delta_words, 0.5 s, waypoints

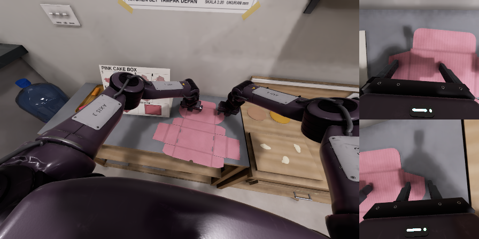R 286 631 491, 1 96 28, 96 7 -26, 45. L 81 635 543, 10 91 41, 97 0 -26, 110. Base. Head 13 54. Camera 655, 0 82 58, 100 0 0

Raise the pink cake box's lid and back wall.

R left 10 down 10 away 2 tipaway 0 L down 10 near 1 tipaway 0 B500500500
